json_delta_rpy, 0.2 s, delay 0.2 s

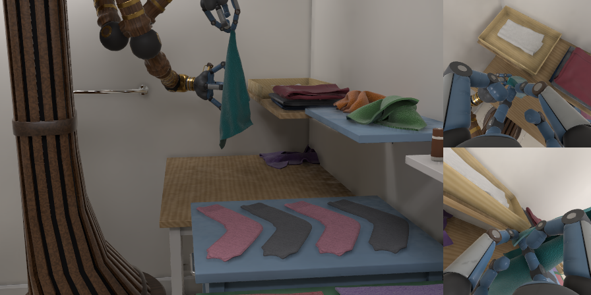R 629 40 1110, 84 -54 -6, -54 -84 0, 2, tips 0 -8 178, 34 0 132, 0 13 180, -34 0 133. L 590 -31 1348, 51 26 -82, 83 -42 37, 1, tips 0 7 177, 34 0 132, 3 -14 180, -34 0 132. Camera 46 -1943 1282, 25 95 -20, 97 -26 -1

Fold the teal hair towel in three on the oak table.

{"right": {"position": {"x": -7.8, "y": -1.0, "z": -6.9}, "rotation": {"roll": 0.0, "pitch": -0.3, "yaw": 4.0}, "grip": 0.00}, "left": {"position": {"x": -1.7, "y": 1.9, "z": -5.5}, "rotation": {"roll": -0.1, "pitch": -0.2, "yaw": -2.2}}}
